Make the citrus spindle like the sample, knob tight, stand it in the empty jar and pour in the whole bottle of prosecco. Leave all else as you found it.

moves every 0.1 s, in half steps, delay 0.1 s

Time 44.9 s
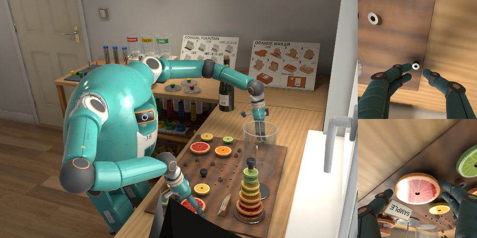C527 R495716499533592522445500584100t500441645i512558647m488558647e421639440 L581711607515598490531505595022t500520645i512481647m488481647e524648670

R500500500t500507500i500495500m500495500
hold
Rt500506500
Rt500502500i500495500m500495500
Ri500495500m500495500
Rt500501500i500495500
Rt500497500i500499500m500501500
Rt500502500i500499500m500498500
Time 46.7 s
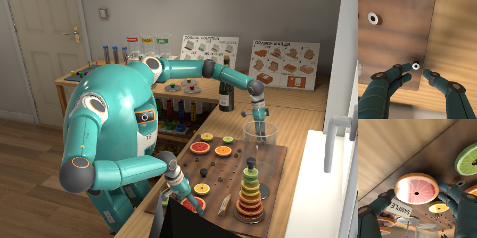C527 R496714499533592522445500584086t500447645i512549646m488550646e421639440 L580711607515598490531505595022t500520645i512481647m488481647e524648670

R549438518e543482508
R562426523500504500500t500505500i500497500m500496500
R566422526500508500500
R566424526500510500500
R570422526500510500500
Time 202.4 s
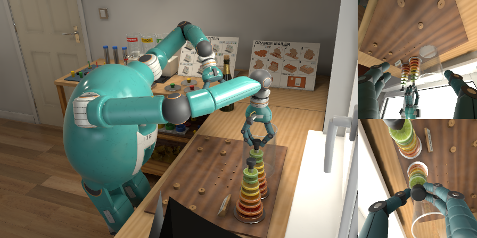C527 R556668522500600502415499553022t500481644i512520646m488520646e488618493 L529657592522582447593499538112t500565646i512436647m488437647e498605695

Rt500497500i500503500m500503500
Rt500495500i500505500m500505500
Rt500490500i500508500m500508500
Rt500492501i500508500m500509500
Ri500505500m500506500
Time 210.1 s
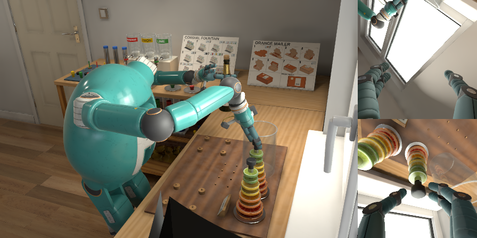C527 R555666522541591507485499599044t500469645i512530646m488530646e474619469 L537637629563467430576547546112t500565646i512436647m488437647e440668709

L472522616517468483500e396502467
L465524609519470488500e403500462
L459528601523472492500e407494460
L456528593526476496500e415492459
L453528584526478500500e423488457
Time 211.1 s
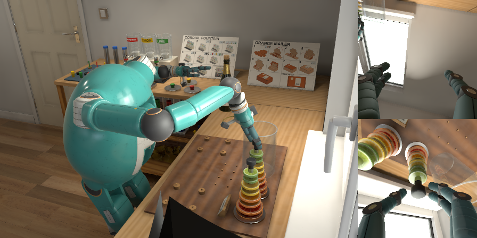C527 R555666522541591507485499599044t500469645i512530646m488530646e474620469 L515652679587486453549510587112t500565646i512436647m488437647e393662690

L458516541515488507500e465482469
L465514533513490507500e472486474
L472510528511492507500e480488480
L478506520510494505500e485490485
L485504513506496503500e491492491
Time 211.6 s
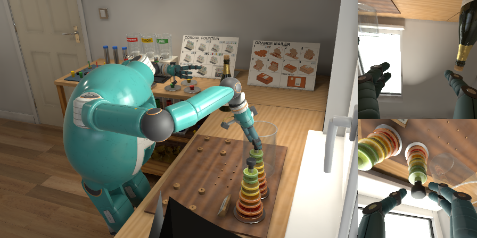C527 R555666522541591507485499599044t500469645i512530646m488530646e474620470 L506656689592498461539501592112t500565646i512436647m488437647e384658682

L491504507504498502500e495496494
hold
hold
hold
hold
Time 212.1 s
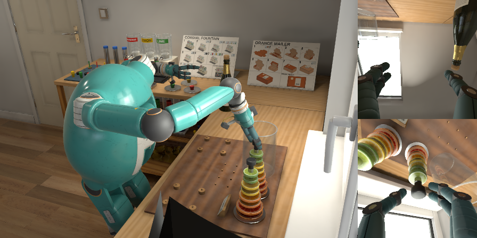C527 R555667522541591507485499599044t500469645i512530646m488530646e474620469 L504656690593500462538499593112t500565646i512436647m488437647e383657681

R500500502 L502502502
R498498502t500504500i500496500m500497500 L505508506e508520501
R498498502t500505500m500496500 L510522519500496500500e516544495
Ri500496500 L517536534500492500500e520548498
R500502500502502502500t500505500i500496500m500496500 L524552550498488500500
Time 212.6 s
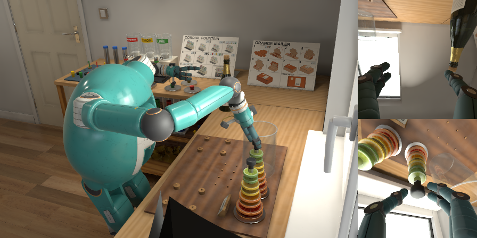C527 R554666522541591507485499599038t500473645i512527646m488528646e474619469 L506660693593500464536499593112t500565646i512436647m488437647e384661680

Rt500504500i500496500m500496500 L531562563498484500500
R500500500500500500500t500504500i500496500 L532570567500480500500
Rt500504500i500496500m500496500 L532572567500478502500
R500500500t500504500i500496500m500496500 L533572565500480502500
Rt500499500i500496500 L533572559500482500500
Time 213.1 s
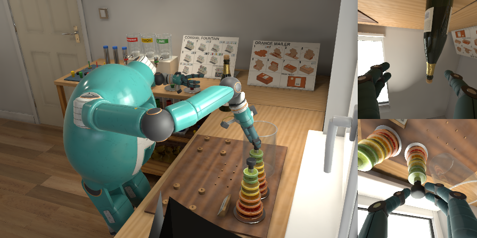C527 R554666522540591507486498599027t500478645i512522646m488523646e474620469 L515677710598499479521500598112t500565646i512436647m488437647e393673682

Rt500499500i500496500m500496500 L528564545500488500500
Ri500499500 L520552528500494502500
Ri500501500m500496500 L513532513
Rt500505498i500497499m500498499 L506516504
Rt500516495i500489497m500490497
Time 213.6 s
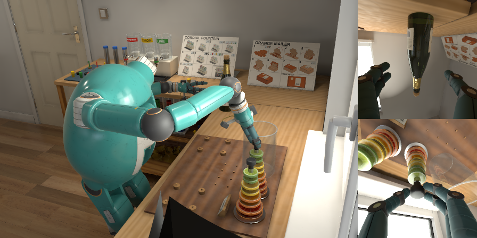C527 R554666522540591507486498599026t500477646i512520646m488520646e474620470 L521691719599500486514501599112t500565646i512436647m488437647e403683683

Rt500524490i500482494m500484494 L500502500
Rt500521491i500484494
Rt500518493i500486495m500485495
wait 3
R500498500 L504502500
R500494500 L512504499
R500486500 L528510496
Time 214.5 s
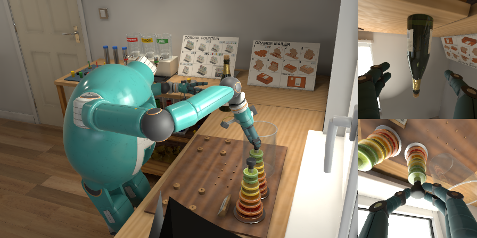C527 R554666522540591507486498599021t500480645i512518646m488519646e474620470 L522692719599500487513501599112t500565646i512436647m488437647e403683683

R500474500t500519492i500485494m500484494 L545516496
R500454502t500522490i500483493m500482493 L559518495
R500436502t500525489i500481493m500480492 L567518496
R498418502t500526488i500480492m500479491 L573518494502498500500
R498412500 L573514494
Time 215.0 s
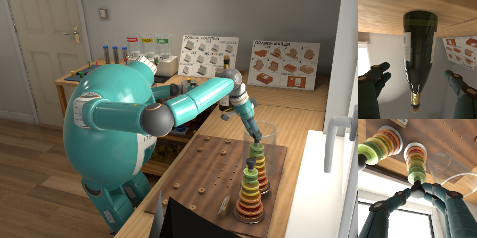C527 R554657522540591507486498599021t500480645i512517646m488519646e474616470 L536696718599500486514501599112t500565646i512436647m488437647e413687687

R498408500 L573508492
R498410500 L573506492
R498408502 L565502494
R498410502 L553502494
R498414502 L538502497
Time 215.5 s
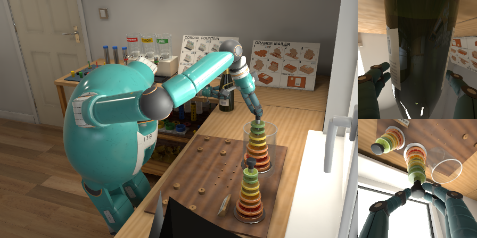C527 R554634522540591507485498599021t500480645i512517646m488519646e474605475 L555697715599499487513500599112t500565646i512436647m488437647e428690691

R499418506 L526500498
R503424516 L516500499
R506432529 L508500499t500495500i500504500m500503500
R512448545 Lt500494500i500505500m500504500
R515462559 L500500500
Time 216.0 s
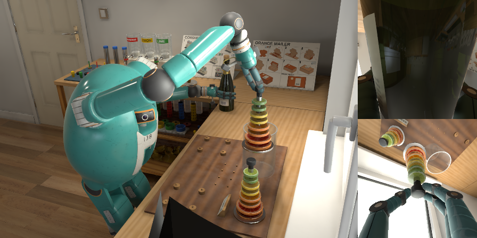C527 R556615527540591507485498599021t500480645i512517646m488519646e476595484 L561697715599500487513500599108t500563646i512437647m488438647e434690693

R516478568 Li500505500m500504500
R518486570 Li500505500m500504500
R518494570 Lt500499500i500505500m500504500
R518496568 L498500500500500498500t500498500i500505500m500504500
R515500559 Lt500497500i500505500m500504500
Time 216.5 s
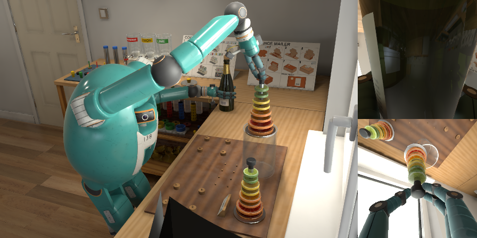C527 R561612545539592508485498599021t500480645i512517646m488519646e482591501 L561697715599500487513500599098t500559646i512444647m488444647e434690693

R512500551 Lt500497500i500505500m500504500
R509500537 Lt500497500i500505500m500505500
R506498527 Lt500497500i500505500m500505500
R501496514 Lt500496500i500505500m500505500
R499494506 Lt500496500i500505500m500505500
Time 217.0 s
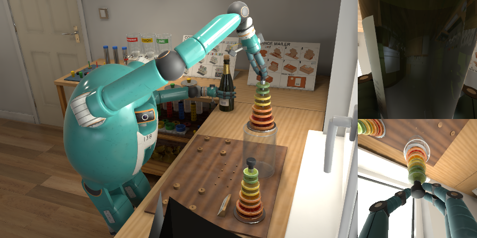C527 R565614556539592508485498599021t500480645i512517646m488519646e484591514 L561697715599499487513500599087t500555646i512451647m488450647e435691692

Lt500496500i500505500m500505500
Lt500496500i500505500m500505500
Lt500496500i500505500m500505500
Lt500496500i500505500m500505500
Lt500496500i500505500m500505500
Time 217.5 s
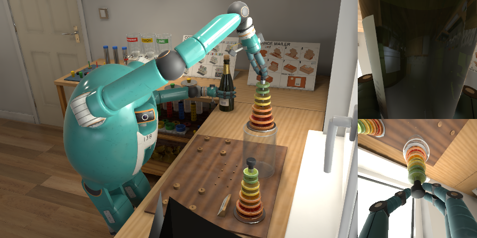C527 R565614556540592507485498599021t500480645i512517646m488519646e484591515 L561697715599499487513500599075t500549646i512458647m488457647e435691692

Rm500478491 Lt500496500i500505500m500505500
Lt500496500i500500501m500505500
Lt500501500i500499500m500505500
Lm500505500
Lt500494500i500507499m500503500
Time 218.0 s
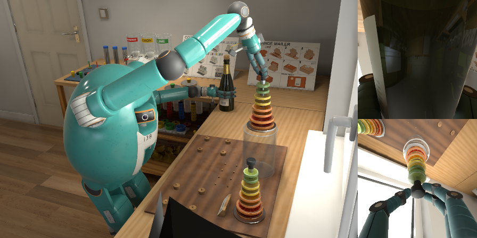C527 R565614556540592508485498599021t500480645i512517646m488519646e484591515 L561697715599499487513500599067t500545646i512460647m488463647e435691692

Lm500501500
Lt500492500i500506500
R496492502 Lt500493499i500504500m500505499
Lt500492499i500504500m500507499
Lt500492499
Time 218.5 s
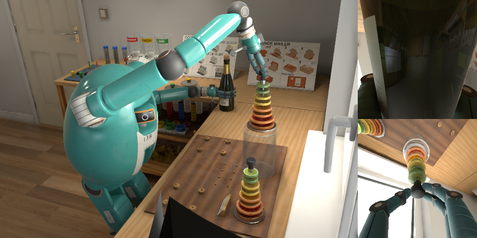C527 R565614556540592507485498599021t500480645i512517646m488519646e484591515 L561697715599499487513500599059t500541645i512466646m488465646e435691692

Lt500492499i500505499
Lt500491499i500506499
Lt500490499m500504500
Lt500489499i500505500m500505500
hold
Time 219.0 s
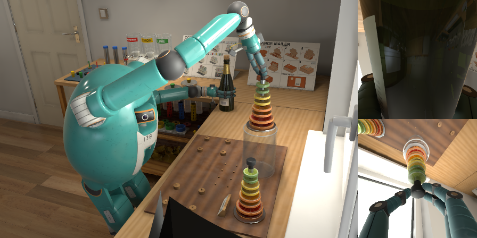C527 R565614557540592508485498599021t500480645i512517646m488519646e484591515 L561697715599499487513500599055t500540645i512468645m488468646e435691692

Lt500487498i500505500m500506499
hold
Lt500485498i500507499m500507499
R496496502
R496504502i500480492m500478490 Lt500484497i500508499
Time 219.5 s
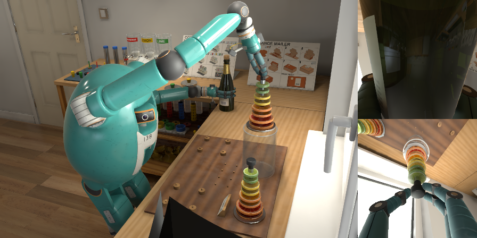C527 R565614557540592508485498599021t500480645i512517646m488519646e484591515 L561697715599499487513500599053t500539645i512469645m488470645e435691692

R496514502498500498500 Lt500483497m500507499
R496524500
R496530500 Lt500482497i500509500m500509500
R498540500
R498554500 Lt500480496i500510499m500509499
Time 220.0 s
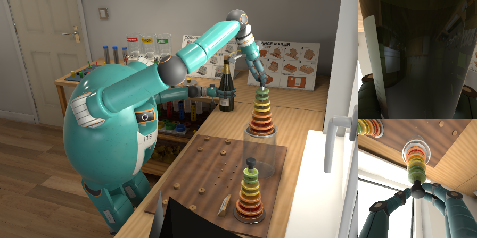C527 R564621557540591507486499599021t500480645i512517646m488519646e485594511 L561697715599499487513500599051t500538645i512470645m488471645e435691692

R498568500
R498578498 Lt500479496i500511499m500510499
R498584500
R498586500 Lt500477495i500511499m500510499
R496582500
